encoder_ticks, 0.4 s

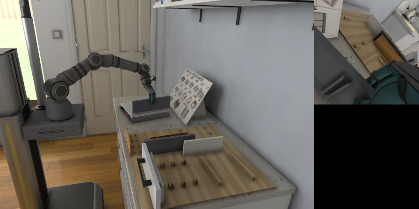R joints -35 57 -32 58 -11 73 98, 594 76 114, 0 1 -100, 20 -98 -1, 11, tips 13 27 104, 18 50 105, 4 51 105. Torso joints 494. Base. Camera 303 -1212 627, 23 90 -37, 97 -24 2
1645,2698,1687,2708,1926,2877,3166,11,13,27,104,18,50,105,4,51,105,494,0,0,2048

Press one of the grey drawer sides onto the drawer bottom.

1648,2706,1688,2692,1927,2886,3165,0,15,43,99,17,40,102,4,44,102,494,0,0,2048
